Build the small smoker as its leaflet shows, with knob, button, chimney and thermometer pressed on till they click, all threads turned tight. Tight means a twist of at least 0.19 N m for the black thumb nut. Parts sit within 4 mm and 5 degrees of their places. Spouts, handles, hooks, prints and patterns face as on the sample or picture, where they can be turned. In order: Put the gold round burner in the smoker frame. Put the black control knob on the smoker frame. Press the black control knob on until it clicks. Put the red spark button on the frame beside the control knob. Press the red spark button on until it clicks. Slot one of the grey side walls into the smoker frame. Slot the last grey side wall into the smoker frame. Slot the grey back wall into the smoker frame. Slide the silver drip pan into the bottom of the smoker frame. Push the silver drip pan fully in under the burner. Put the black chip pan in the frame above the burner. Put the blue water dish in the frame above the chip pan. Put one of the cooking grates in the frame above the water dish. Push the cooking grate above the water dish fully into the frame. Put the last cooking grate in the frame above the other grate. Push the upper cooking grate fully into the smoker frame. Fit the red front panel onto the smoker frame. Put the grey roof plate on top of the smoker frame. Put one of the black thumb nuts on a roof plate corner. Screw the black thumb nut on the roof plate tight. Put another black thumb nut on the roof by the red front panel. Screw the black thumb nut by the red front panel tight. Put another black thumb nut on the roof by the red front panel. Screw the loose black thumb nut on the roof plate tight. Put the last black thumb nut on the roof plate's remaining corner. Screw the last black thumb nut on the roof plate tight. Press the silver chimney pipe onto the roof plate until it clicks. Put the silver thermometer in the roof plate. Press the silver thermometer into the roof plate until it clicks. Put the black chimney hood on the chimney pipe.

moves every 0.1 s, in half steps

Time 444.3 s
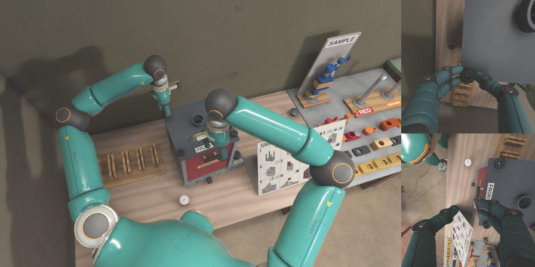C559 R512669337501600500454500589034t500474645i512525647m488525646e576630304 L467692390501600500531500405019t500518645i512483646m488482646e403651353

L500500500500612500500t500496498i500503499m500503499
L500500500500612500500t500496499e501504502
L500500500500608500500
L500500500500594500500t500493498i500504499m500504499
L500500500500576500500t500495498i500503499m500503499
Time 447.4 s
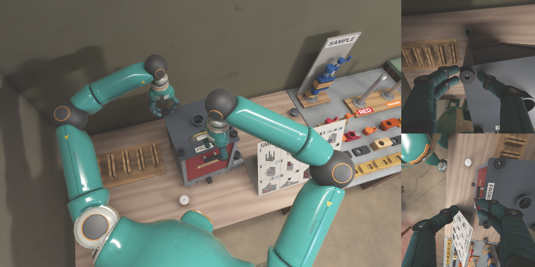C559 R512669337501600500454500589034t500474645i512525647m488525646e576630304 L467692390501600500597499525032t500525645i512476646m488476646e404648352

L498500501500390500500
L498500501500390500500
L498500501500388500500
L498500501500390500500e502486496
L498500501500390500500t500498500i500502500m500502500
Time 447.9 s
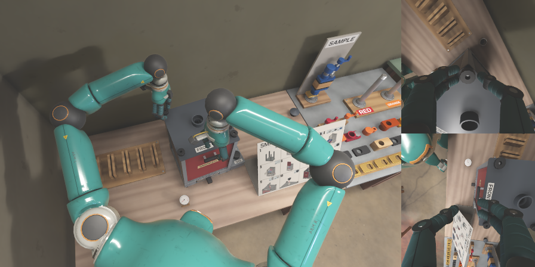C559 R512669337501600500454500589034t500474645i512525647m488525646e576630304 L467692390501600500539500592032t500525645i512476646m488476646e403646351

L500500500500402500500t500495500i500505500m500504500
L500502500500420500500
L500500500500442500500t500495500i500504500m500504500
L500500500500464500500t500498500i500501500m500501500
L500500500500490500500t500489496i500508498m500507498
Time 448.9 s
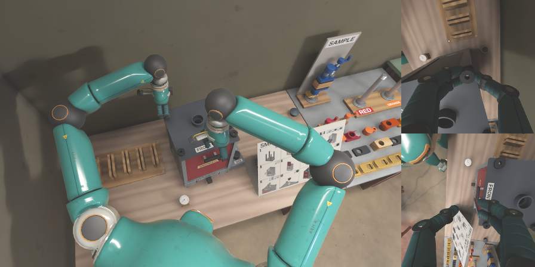C559 R512669337501600500454500589034t500474645i512525647m488525646e576630304 L467692390501600500504500600017t500518644i512483646m488485645e404645351

L500498500500592500500t500484494i500513496
L500498500500594500500t500485495m500508498
L501500497502594499500t500489496i500510497m500505499
L501500497502596499500t500490497m500505499
L499500498500596500500t500492497i500508498m500503499
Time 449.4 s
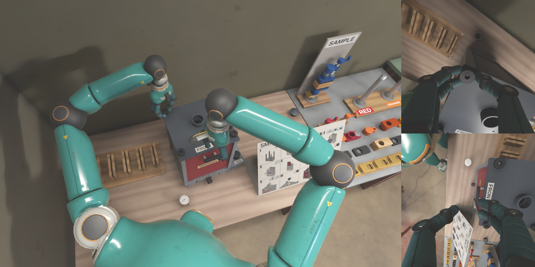C559 R512669337501600500454500589034t500474645i512525647m488525646e576630304 L467692390501600500578499562017t500518645i512482646m488484646e403647352

L500500500501594502500
L500500500501586502500m500503499
L500500500500576500500e500500500
L498500501500558500500i500508497
L499500503500538500500
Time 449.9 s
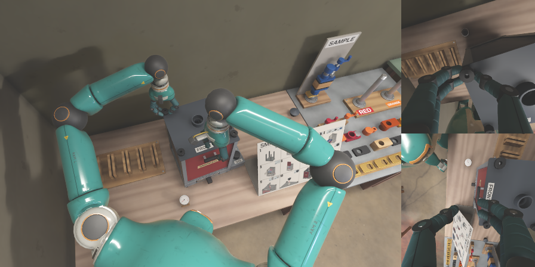C559 R512669337501600500454500589034t500474645i512525647m488525646e576630304 L467692389500600500600500495018t500518645i512481647m488485645e404648352

L499502505500520500500
Lt500491497i500512496
hold
hold
L500500507500506500500t500487495i500515495m500503498
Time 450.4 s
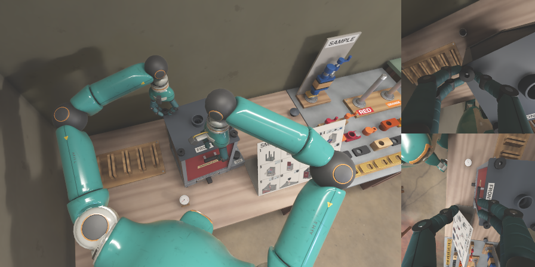C559 R512669337501600500454500589034t500474645i512525647m488525646e576630304 L467692389500600500599500486017t500518645i512481647m488487645e404649352

L500500507502520499500t500478490i500522492m500511496
L500500507502554499500t500471485i500527488m500516493
L500500507502580499500i500528487
L502500508500566500500t500473486i500528488m500513494
L503500510500538500500t500475487i500527489m500510496
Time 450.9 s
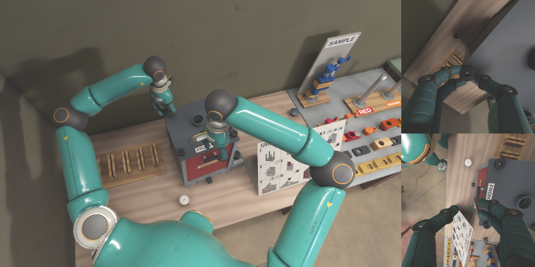C559 R512669337501600500454500589034t500474645i512525647m488525646e576630304 L466692389500600500583500444013t500516645i512481646m488491644e403650352

L505500509t500476488i500524491m500507497
L505500509501506497500t500479490i500525490m500504498
Lt500482492i500523491m500503498
hold
Lt500486495i500517494m500503499
Lt500495498i500506498m500501499
Lt500501500i500499500m500499500
Lt500502500i500498500m500498500
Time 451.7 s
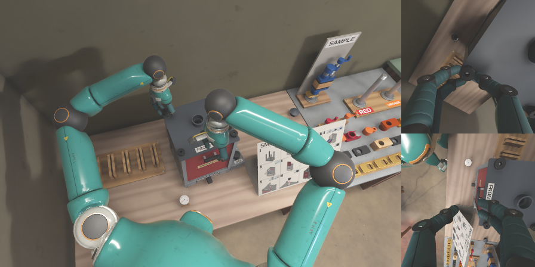C559 R512669337501600500454500589034t500474645i512525647m488525646e576630304 L466692389500600499579499438016t500518645i512479647m488489645e403650353

Lt500503500i500497500m500497500
Lt500504500i500496500m500495500
Lt500509500i500494500m500485501
Lt500510500i500497500m500482502
Lt500506500m500485501
Lm500496501
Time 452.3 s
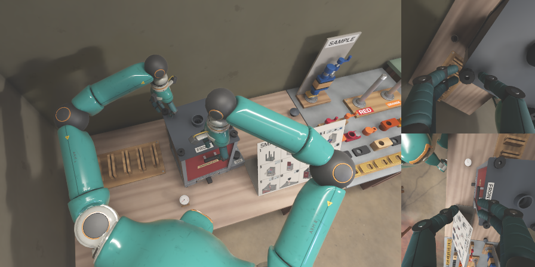C559 R513669337501600500454500589034t500474645i512525647m488525646e577630304 L467692390501600500579499438037t500528645i512474647m488473646e404650353

Lt500498501i500502500m500503501
L500500500500492500500t500494499i500506498m500506499
L501500502500478500500t500498500i500504500m500503500
L501500502500446500500t500495500i500505500m500505500
L500500500500422500500i500504501
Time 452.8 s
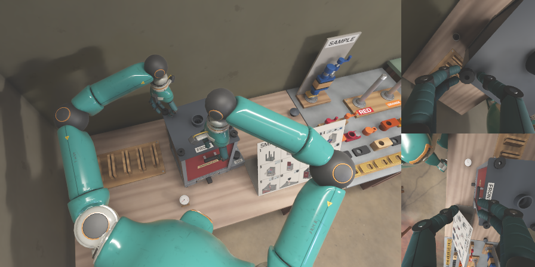C559 R512669337501600500454500589034t500474645i512525647m488525646e576630304 L467692390501600500589499455029t500524645i512478647m488476646e404650353

L500500500500434500500t500496500i500504500m500505500e498492497
L500500500500464500500t500496500i500505500m500505500
L500500500500494500500t500496500i500505500m500505500
L500500500500516500500t500496500i500501500m500502500
L499502498500544500500t500492497i500507497m500506498
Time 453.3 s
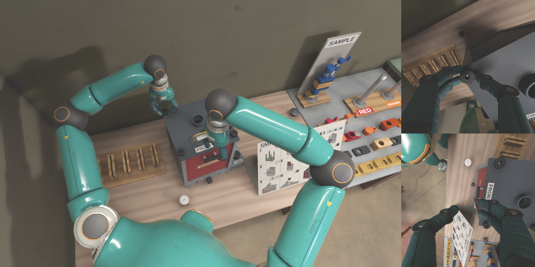C559 R512669337501600500454500589034t500474645i512525647m488525646e576630304 L467692390501600500598499480020t500519646i512482647m488481647e403649352

L499502498501566502500t500481491i500516493m500515494
L499502498501578502500
L499500498500578500500t500477489i500519492m500518493
L500500500500556500500t500472485i500525489m500520491
L501500502500532500500t500471484i500528487m500519491
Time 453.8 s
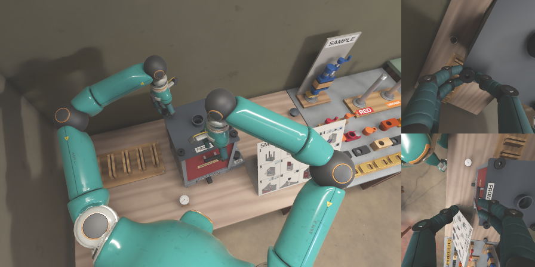C559 R512669337501600500454500589034t500474645i512525647m488525646e576630304 L466692389501600500569500428015t500517644i512482647m488486645e403651353

L501500502500514500500t500472484
L502500503500506500500t500473485i500527488m500517492
hold
hold
L502498503500508500500e501490497
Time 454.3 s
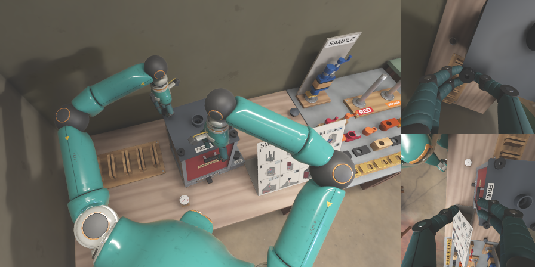C559 R512669337501600500454500589034t500474645i512525647m488525646e576630304 L466692389500600500565500424015t500516644i512482647m488486645e403651353

L502498503500522500500e498494497
L501500502499558498500
L502500503499592498500
L502500503500610500500
L506498503501608497500t500474486i500529487m500512495
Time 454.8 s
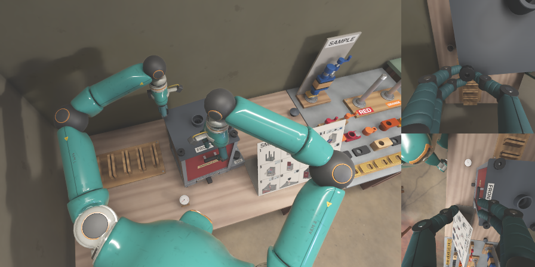C559 R512669337501600500454500589034t500474645i512525647m488525646e576630304 L465692389500600500512500401011t500516644i512480647m488494643e403652353

L511500503499578498500t500476488m500503499
L514500501499544498500i500529487m500496502
Lt500478488i500528488m500503498
Lt500480490i500527489m500503498
Lt500482491i500526490
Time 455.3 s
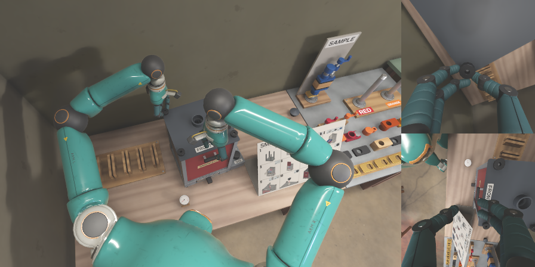C559 R512669337501600500454500589034t500474645i512525647m488525646e576630304 L464692390500600501477501403008t500514643i512477648m488499640e402653353

Lm500499500
L520500495498506497500t500483492i500525490
Lt500489495i500519493m500493503
Lt500502500i500507496m500484505
Lt500511502i500499498m500478506
Lt500512502i500498498m500482504
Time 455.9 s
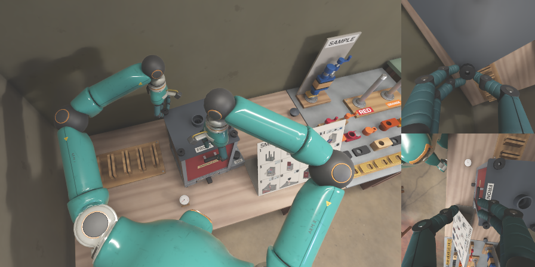C559 R512669337501600500454500589034t500474645i512525647m488525646e576630304 L465692390500600501475501403022t500519644i512475648m488485645e403653353

L514500496t500511502
Lt500508501
Li500505499
L501498497
L501482497t500496499m500503499
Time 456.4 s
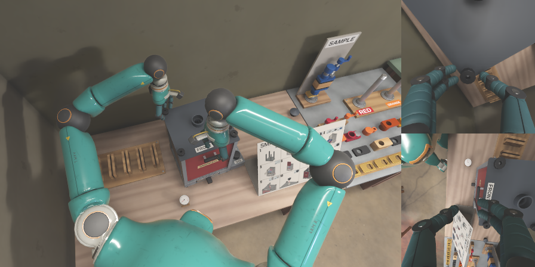C559 R512669337501600500454500589034t500474645i512525647m488525646e576630304 L466692390501600500474500403040t500530646i512470647m488475646e404653353

L497464502t500492498i500507498m500505499e507474496
L479464519498498501500t500496499i500501499m500501500e502468492
L460482539497496502500t500506500i500493500m500492500e498478492
L454526552497494502500t500513501i500488501m500486501
L459564553498494504500
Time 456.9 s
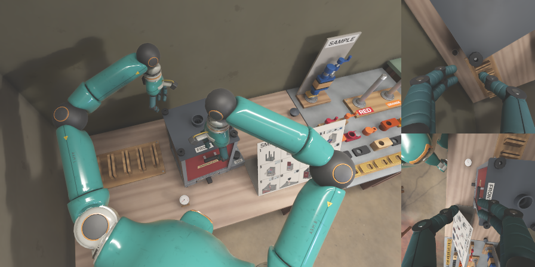C559 R512669337501600500454500589034t500474645i512525647m488525646e576630304 L461686395500600499476499403038t500528645i512472646m488473646e404649352

L470592545498496504500
L483598538499496503500
L494600534
L501600530500498500500
L506602527500500500500
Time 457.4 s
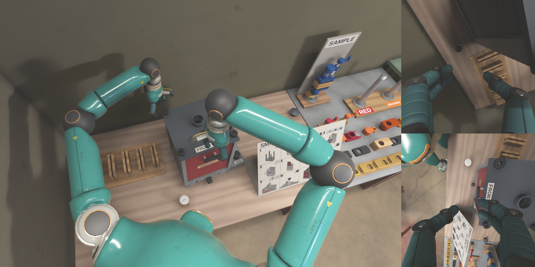C559 R512669337501600500454500589034t500474645i512525647m488525646e576630304 L456711406498600497479496402055t500537645i512464647m488464647e405661356

L510604525
L515604522503502498500
L519602517505504497500
L521600513505504497500
L520592511503504498500
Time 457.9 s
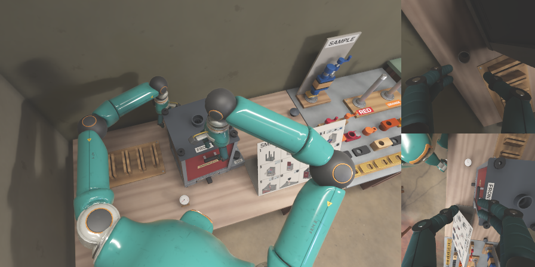C559 R512669337501600500454500589034t500474645i512525647m488525646e576630304 L460741412499600499477498403055t500537645i512464647m488464647e410674358

L516572507503504498500
L512548505
L505524501502502499500
L503510501
L500502500
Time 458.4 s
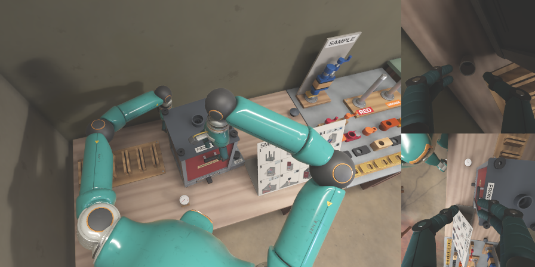C559 R512669337501600500454500589034t500474645i512525647m488525646e576630304 L463753414500600500475500403056t500537645i512464647m488464647e413680359

hold
hold
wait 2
L498516501t500499500i500501500m500501500
L498534501t500490499i500508499m500508499
L498544501t500497500i500503500m500503500
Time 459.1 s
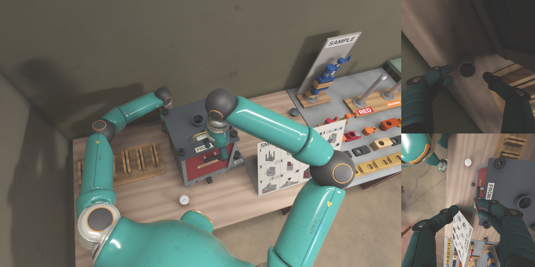C559 R512669337501600500454500589034t500474645i512525647m488525646e576630304 L462755414500600500475500403054t500536645i512465647m488465647e414682359

L499540503t500491499i500508499m500508499
L500536500t500501500i500501500m500501500
L500530500
L500518500t500503501
hold
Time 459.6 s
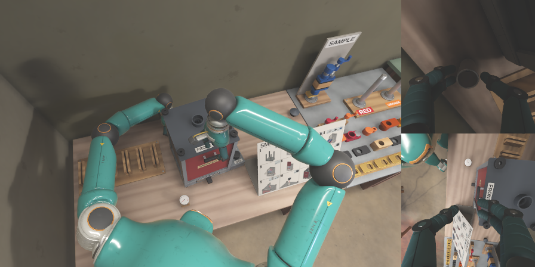C559 R512669337501600500454500589034t500474645i512525647m488525646e576630304 L462765414500600500475500403044t500532645i512470646m488470646e416687359

hold
Lt500496500i500503500m500504500
Lt500495500i500504500
Lt500495500i500504500m500504500
Lt500495500i500504500m500504500
Lt500495500i500504500m500504500
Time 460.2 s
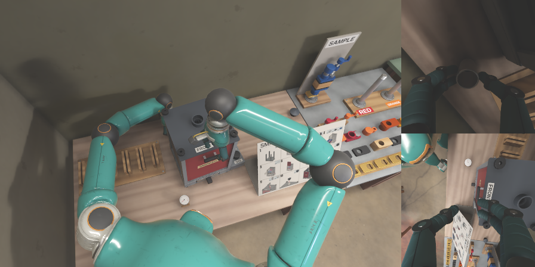C559 R512669337501600500454500589034t500474645i512525647m488525646e576630304 L462765414500600500475500403035t500527646i512474646m488474646e415687358

Lt500499500i500501501m500500501
Lt500487496i500508498m500509498
Lt500476490i500517494m500518494
Lt500472487i500521492m500522492
Lt500477490i500518494m500520493
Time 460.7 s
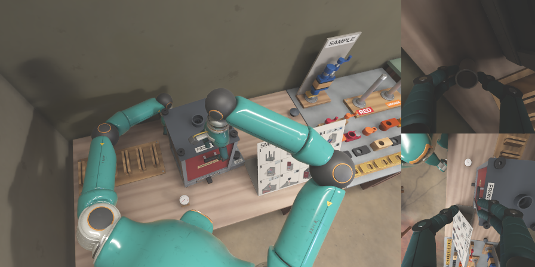C559 R512669337501600500454500589034t500474645i512525647m488525646e576630304 L462765414500600500475500403030t500523645i512476646m488476646e415687359

Lt500477491i500519494
Lt500478491i500518494
Lt500479492m500519494
L500498500i500517495
L500482500t500480493
L500460500m500518494
L500444500
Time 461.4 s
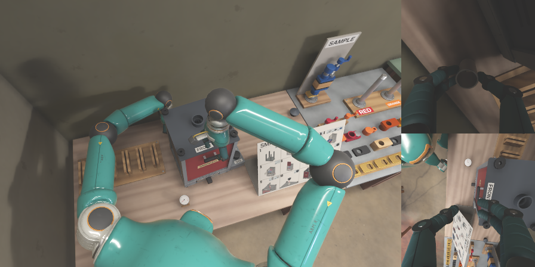C559 R512669337501600500454500589034t500474645i512525647m488525646e576630304 L462759414500600500475500403030t500523645i512477646m488476646e414685359

L502436499t500480493i500515496m500517495
L502422503t500481493m500516495
L502408508
L502398511500496500500t500482493i500514495
L505396509500490500500t500483494i500514496m500515496
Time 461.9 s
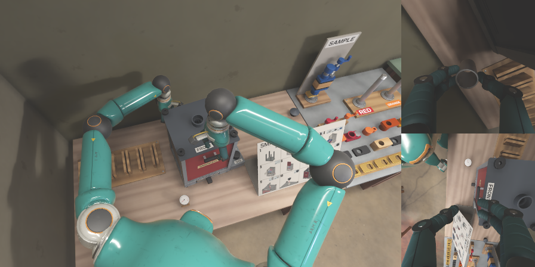C559 R512669337501600500454500589034t500474645i512525647m488525646e576630304 L462739415500600500476500403030t500524645i512476646m488476646e413674359

L508394507500478500500
L512394505500468500500i500513496
L515394503500464500500
L521396500500462500500
L525398495500462500500
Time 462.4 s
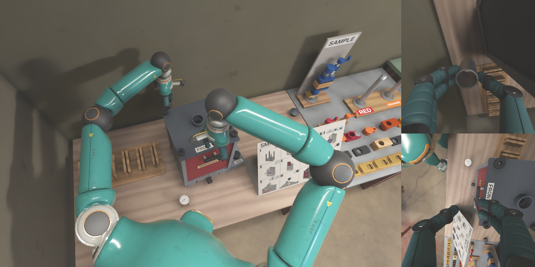C559 R512669337501600500454500589034t500474645i512525647m488525646e576630304 L466711416501600501504501400030t500524645i512476646m488476647e418661359

L529398490500464500500t500484495m500514496
L533400486500464500500
L537404481500462500500i500512496
L545410470500462500500t500484495
L549416460500462500500t500485495m500513496e536450486
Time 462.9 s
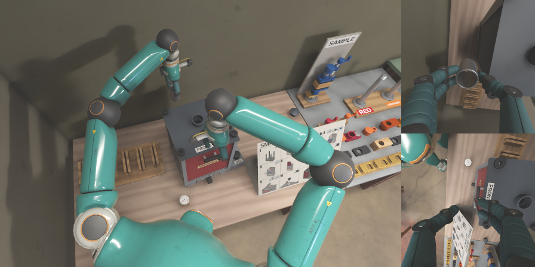C559 R512669337501600500454500589034t500474645i512525647m488525646e576630304 L477682410501600501541500409030t500524645i512477646m488476647e428649357

L552426447500462500500e527444482
L555438436500464500500e516446479
L557460426498464501500e507456480
L555478420498464501500e500468484
L554494418499474498500e494480490
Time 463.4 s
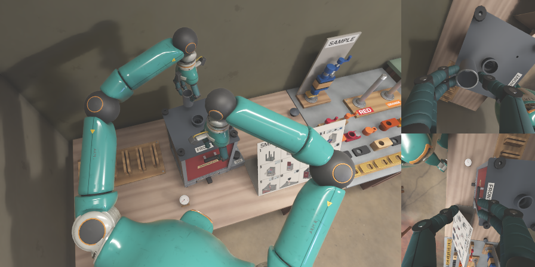C559 R512669337501600500454500589034t500474645i512525647m488525646e576630304 L491671391500600501568500427030t500524645i512477646m488476647e432636353

L551508420499484498500
L539514439
L525512460
L514508480
hold
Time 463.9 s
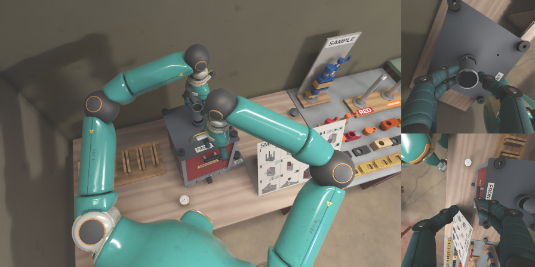C559 R512669337501600500454500589034t500474645i512525647m488525646e576630304 L499673379500600500571500430030t500524645i512477646m488476647e432635352

L502500499
hold
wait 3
L501504502497500506500
L504508502491500512500
L509510504487500514500e546498496
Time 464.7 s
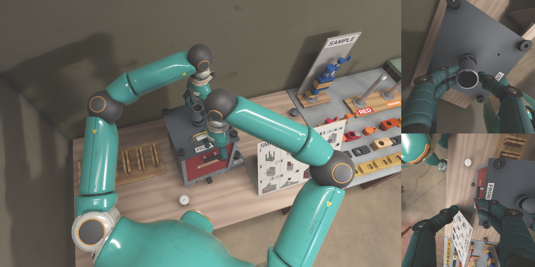C559 R512669337501600500454500589034t500474645i512525647m488525646e576630304 L499674379496600497571500430030t500524645i512477646m488476647e435635352

L507510505487500514500e546492492
L504508502493500511500e532490491
L501512502497500506500e517498497
L504508502e510496497
L506504506e509494495
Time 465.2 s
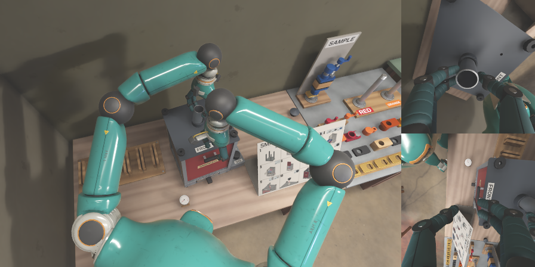C559 R512669337501600500454500589034t500474645i512525647m488525646e576630304 L500677380488599490571502430030t500524645i512477646m488476646e443634351

L505504504502500496500e499494498
L501504502504500495500
L496504498508500493500
L494504494509500492500
L494504494507500492500
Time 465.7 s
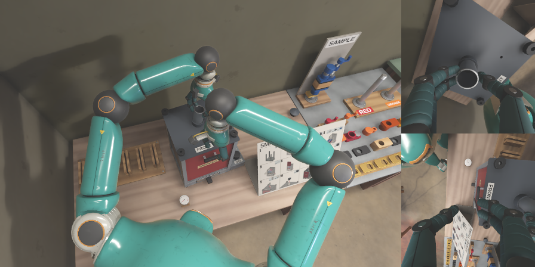C559 R512669337501600500454500589034t500474645i512525647m488525646e576630304 L500678380493600495571502430030t500524645i512477646m488476646e438633351

L494504494507500492500
hold
L499502498
hold
L499500498500500500500
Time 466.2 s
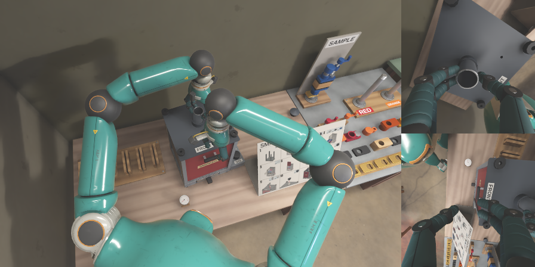C559 R512669337501600500454500589034t500474645i512525647m488525646e576630304 L500679380496600498571501430030t500524645i512477646m488476646e434632351

hold
hold
hold
hold
L499510498502500499500t500478491i500517494m500519493
